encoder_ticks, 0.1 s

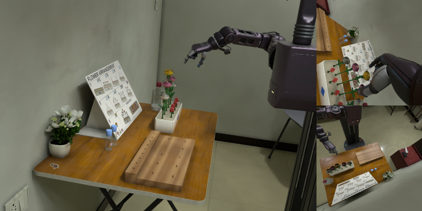R joints 82 101 -72 132 72 -46 7, 417 -342 317, 38 -19 -91, 85 46 26, 42, tips 13 2 105, 13 77 105, 5 37 63, -8 33 55, -18 33 50. Torso joints 572. Base. Camera 419 1238 616, 9 -95 -31, -99 -11 7
2978,3203,1229,3546,2870,1524,2128,42,13,2,105,13,77,105,5,37,63,-8,33,55,-18,33,50,572,0,0,2048

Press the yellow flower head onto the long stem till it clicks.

done
